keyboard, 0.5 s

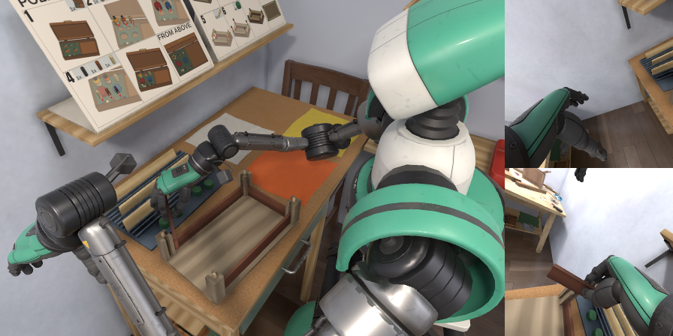R -199 627 564, -21 97 -14, -92 -24 -30, 3, tips 14 39 124, 20 57 127, 4 58 125, -13 62 121, -27 64 109. L -288 474 316, 0 100 0, 94 0 -33, 96, tips 15 12 123, 21 -106 124, 4 -106 125, -13 -107 122, -28 -104 102. Base. Camera 1585, 0 65 76, 100 0 0

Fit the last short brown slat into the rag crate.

R> d24 s35 q17 x3
